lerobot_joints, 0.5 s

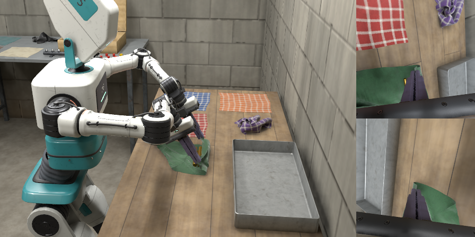R joints 89 13 -99 105 57 -87 12, 493 -5 59, 51 -5 -86, -86 9 -51, 2. L joints 86 55 -96 121 55 -70 -22, 513 204 59, 51 -5 -86, 86 -8 51, 2. Torso joints 328. Base. Camera 432 -1441 876, -1 91 -41, 100 1 0
{"right_j1.pos": 89.5, "right_j2.pos": 12.8, "right_j3.pos": -98.7, "right_j4.pos": 105.4, "right_j5.pos": 56.8, "right_j6.pos": -86.8, "right_j7.pos": 11.6, "right_grip.pos": 2, "left_j1.pos": 86.2, "left_j2.pos": 54.6, "left_j3.pos": -95.7, "left_j4.pos": 120.7, "left_j5.pos": 55.2, "left_j6.pos": -70.1, "left_j7.pos": -21.9, "left_grip.pos": 2, "t1.pos": 328.0, "forward.pos": 0.0, "left.pos": 0.0, "turn_left.pos": 0.0}

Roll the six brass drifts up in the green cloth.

{"right_j1.pos": 90.0, "right_j2.pos": 12.0, "right_j3.pos": -100.7, "right_j4.pos": 110.1, "right_j5.pos": 54.2, "right_j6.pos": -88.9, "right_j7.pos": 17.3, "right_grip.pos": 2, "left_j1.pos": 84.6, "left_j2.pos": 57.4, "left_j3.pos": -96.1, "left_j4.pos": 126.5, "left_j5.pos": 49.9, "left_j6.pos": -70.6, "left_j7.pos": -18.1, "left_grip.pos": 2, "t1.pos": 327.9, "forward.pos": -0.1, "left.pos": 0.0, "turn_left.pos": 0.0}
